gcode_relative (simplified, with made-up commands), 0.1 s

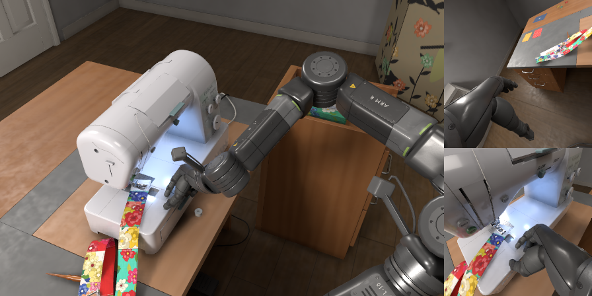R 544 -543 851, 63 -8 -78, -29 -95 -13, 16, tips 15 24 124, 16 67 125, 6 44 74, -10 40 66, -22 39 60. L 431 -67 1033, 0 0 -100, -100 0 0, 96, tips 15 12 123, 21 -106 124, 4 -106 125, -13 -107 122, -28 -104 102. Camera 658 90 1563, -28 -70 -66, -93 36 1

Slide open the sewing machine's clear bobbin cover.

T1 G91 G1 X-0.9 Y1.1 Z0.1 A0.0 B0.0 C0.0 S18.6
